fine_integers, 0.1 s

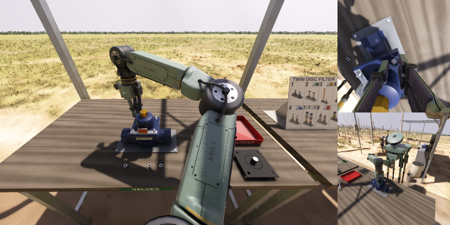R 689 151 149, -3 -3 -100, 92 -39 -2, 19. Base. Camera 244 -1 464, 82 -1 -58, -1 -100 0
68851,15118,14895,26086,17309,-682,1875,0,0,0

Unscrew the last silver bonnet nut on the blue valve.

68858,15097,13341,27046,15743,-582,1819,4,-4,-2
